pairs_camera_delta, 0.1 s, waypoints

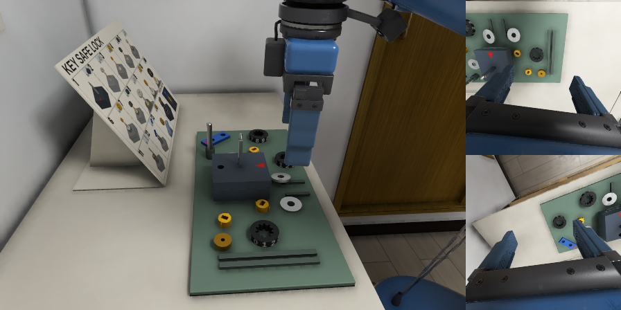R 156 -248 730, -1 83 55, -11 55 -83, 94. L 80 -28 399, -1 83 55, -11 55 -83, 94. Base. Camera 426, 1 -83 -55

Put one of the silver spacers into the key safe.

R: position x=-1 y=+0 z=+1 rotation rx=+0.0 ry=+0.0 rz=+0.0 | L: position x=-1 y=+0 z=+0 rotation rx=+0.0 ry=+0.0 rz=+0.0 | base forward=+59 left=-57 turn_left=+4.2
